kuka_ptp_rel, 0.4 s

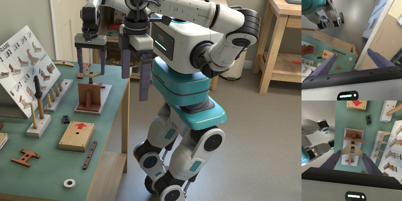R joints 111 46 -100 116 -75 89 9, 392 -180 166, 0 -1 -100, 86 -51 0, 87. L joints -18 136 37 87 133 -102 24, 408 346 379, 0 0 -100, 0 100 0, 128. Torso joints 324. Base. Camera 742 1129 864, -38 -76 -53, -91 42 6

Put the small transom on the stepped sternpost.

R: PTP_REL {A1 -0.14, A2 -0.31, A3 -0.07, A4 -0.16, A5 -0.12, A6 -0.14, A7 0.12}
R: GRIP(77.3)
L: PTP_REL {A1 -0.01, A2 -0.08, A3 -0.03, A4 -0.01, A5 -0.04, A6 0.00, A7 -0.06}
